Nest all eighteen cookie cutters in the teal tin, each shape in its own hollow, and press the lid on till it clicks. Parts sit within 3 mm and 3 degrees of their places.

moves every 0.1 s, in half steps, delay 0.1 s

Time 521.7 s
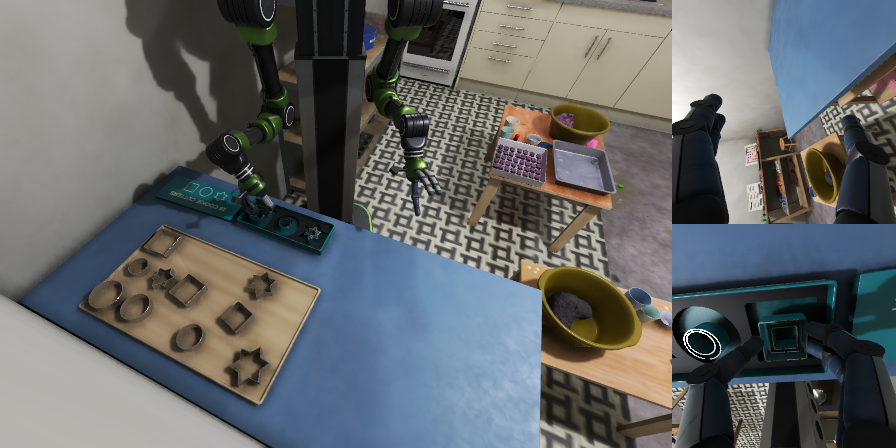C550 R439692424500600499408501539046t500469645i512532646m488532647e449654512 L570666413518532407494595531126t500575645i512426647m488426647e544644543

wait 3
Rt500505499i500496499m500496499
Rt500502500i500499500m500499500
Rt500499500i500501500m500501500
Rt500498500i500502500m500502500
Rt500497500i500503500m500503500
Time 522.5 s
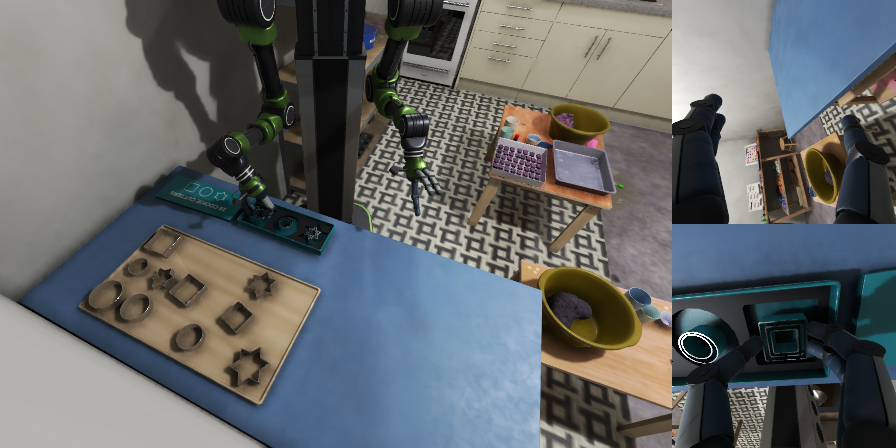C550 R439693424500600498408501539047t500468645i512533647m488532647e449654512 L570666413518532407494595531126t500575645i512426647m488426647e544644543

Rt500497500i500503500m500503500
Ri500502500
Rt500498500
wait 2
R500498500t500499500
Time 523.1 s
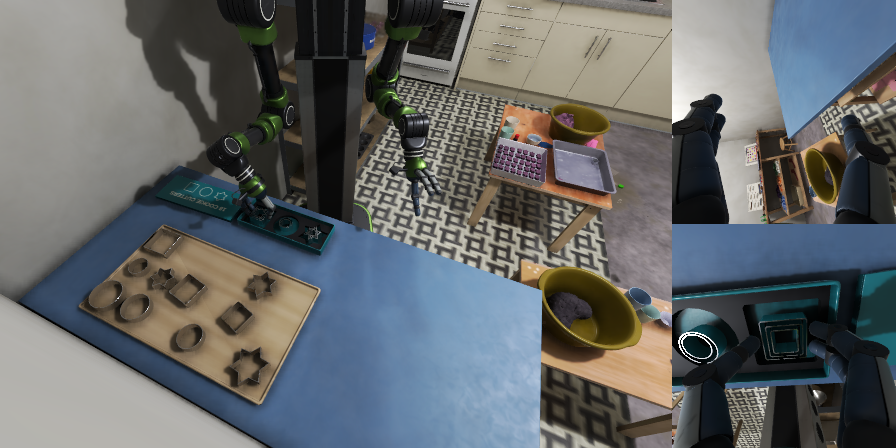C550 R439693424500600498408501539054t500464645i512536647m488536647e449654512 L570666413518532407494595531126t500575645i512426647m488426647e544644543

R500484500
R497466497
R482440484500502500500
R462426464
R436434439500504500500
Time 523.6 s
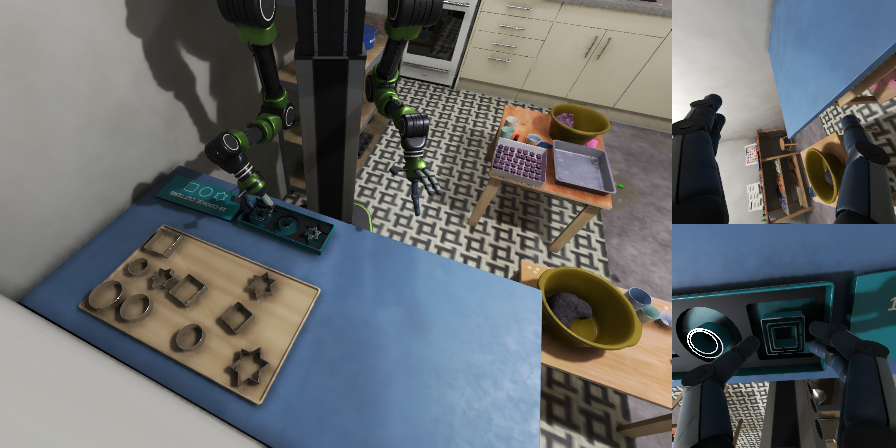C550 R438688423500600498408501540055t500463645i512536647m488536647e448654510 L570666413518532407494595531126t500575645i512426647m488426647e544644543

R415456418502506501500
R402478406502508501500
R397490399502508501500
R396496398500508500500
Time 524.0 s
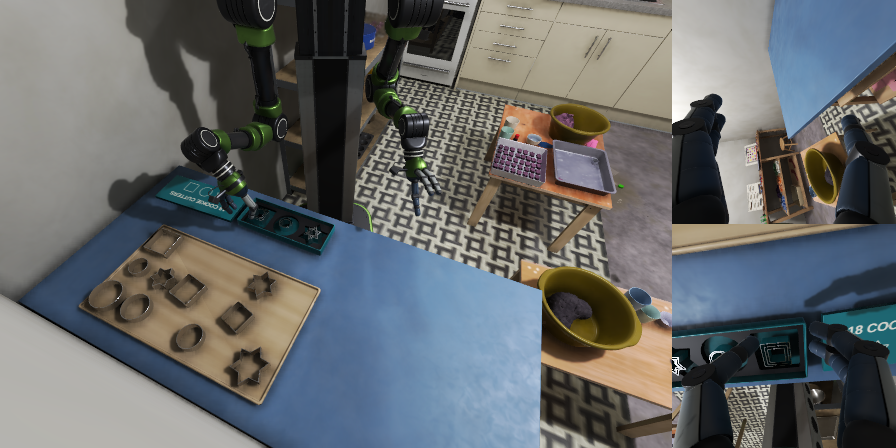C550 R427680411500600499409501542055t500463645i512536647m488536647e443656493 L570666413518532407494595531126t500575645i512426647m488426647e544644543

R396498398500508500500
R394498399
R394496399499506502500
R394496399499508502500
